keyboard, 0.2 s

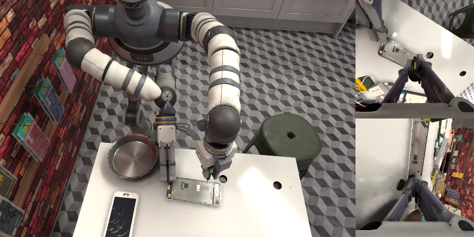R -15 722 314, 5 56 -83, 4 -83 -55, 0. L 100 657 299, 0 100 0, 92 0 38, 10. Camera 745, 2 81 59, 100 -2 0

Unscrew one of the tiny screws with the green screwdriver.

L> w1 e23 x10
